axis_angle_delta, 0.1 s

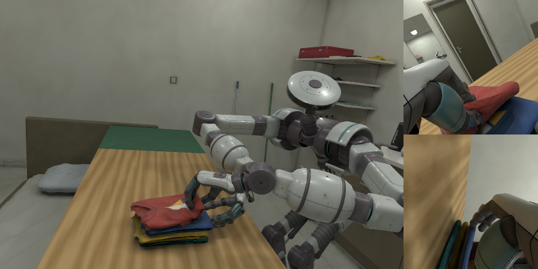R 776 172 60, 89 -20 -41, 26 96 8, 100, tips 21 -2 153, 30 118 154, 5 118 154. L 857 166 115, 30 -36 -88, -71 53 -46, 0, tips 26 -45 154, 32 -67 156, 6 -60 155. Base. Camera 1288 917 551, -49 -84 -22, -87 47 11

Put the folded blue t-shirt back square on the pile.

right position: 0.6 0.0 0.0; rotation: -0.09 -0.05 0.99 0.1; gripper: 10.0; thumb: 0.0 0.0 0.0; index: 0.0 0.0 0.0; middle: 0.0 0.0 0.0
left position: 0.3 -0.2 0.0; thumb: 0.0 -3.8 -1.7; index: -0.4 2.8 -1.3; middle: 0.1 1.1 -0.6
base: 0.0 0.0 0.0
